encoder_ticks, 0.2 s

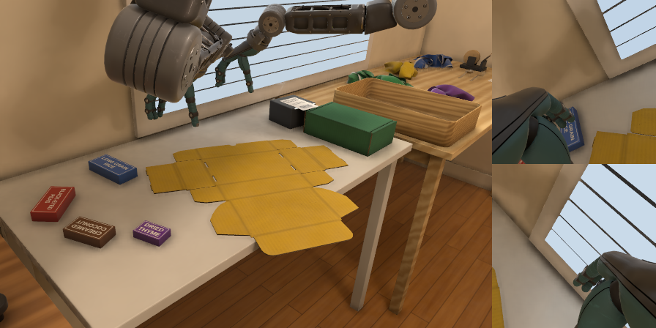R joints -42 13 -6 128 -5 -49 17, 296 -228 917, 0 0 -100, 100 0 0, 94, tips 15 -7 124, 21 101 126, 4 101 125, -13 102 122. L joints 3 36 -68 121 -19 -77 75, 292 74 914, -1 0 -100, -100 1 1, 93, tips 15 7 124, 21 -101 126, 4 -101 125, -13 -102 122. Torso joints 636. Base. Camera -265 831 1271, 39 -80 -46, -89 -45 4
1574,2200,1976,3505,1995,1489,2246,94,15,-7,124,21,101,126,4,101,125,-13,102,122,2083,2463,1277,3425,1829,1177,2907,93,15,7,124,21,-101,126,4,-101,125,-13,-102,122,636,0,0,2048

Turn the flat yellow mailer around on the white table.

1575,2201,1977,3505,1995,1488,2245,94,15,-8,125,21,100,126,4,102,125,-13,102,122,2084,2462,1277,3424,1830,1178,2907,94,15,8,125,21,-100,126,4,-102,125,-13,-102,122,636,8,27,1993
